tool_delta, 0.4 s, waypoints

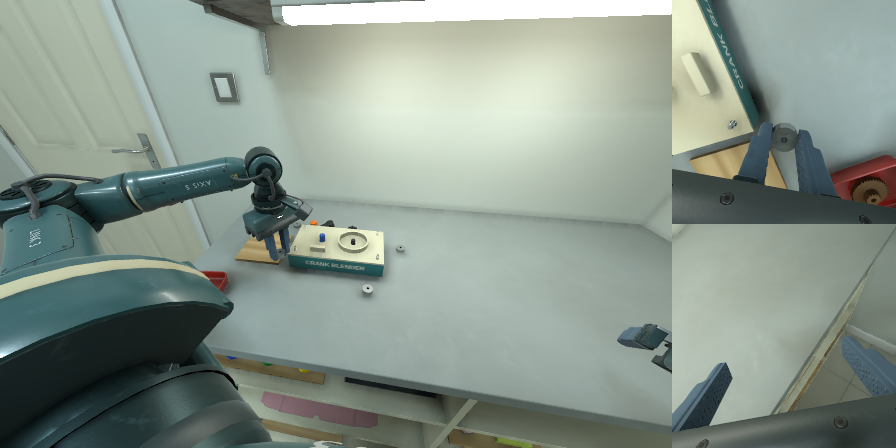R 421 290 114, 57 70 43, 59 1 -81, 110. L -134 353 412, 1 100 0, -65 1 -76, 24. Base. Head 39 34. Camera 444, 0 56 83, 100 0 0

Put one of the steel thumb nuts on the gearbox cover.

R500500500 L494442492500500414476 B500500500 E499500
